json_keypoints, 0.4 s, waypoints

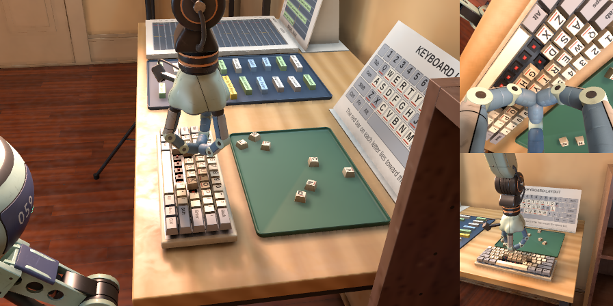R 341 10 57, 0 0 -100, 97 25 0, 0, tips 0 -8 132, 7 3 132, -6 3 132. Base. Camera 325 -637 480, 8 83 -55, 100 -9 1
{"arm": {"points": [341.5, 10.2, 177.1, 331.7, 7.6, 57.1, 351.1, 12.7, 57.1], "thumb": [0.0, -8.2, 132.2], "index": [7.4, 3.4, 131.9], "middle": [-6.4, 2.7, 132.0]}, "base": [0.0, 0.0, 0.000]}

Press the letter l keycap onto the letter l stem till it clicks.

{"arm": {"points": [432.7, 67.6, 174.6, 418.6, 46.2, 54.6, 446.8, 88.3, 54.5], "thumb": [0.0, -23.4, 132.7], "index": [19.6, 11.5, 132.3], "middle": [-20.2, 12.5, 132.5]}, "base": [0.0, -0.1, 0.000]}
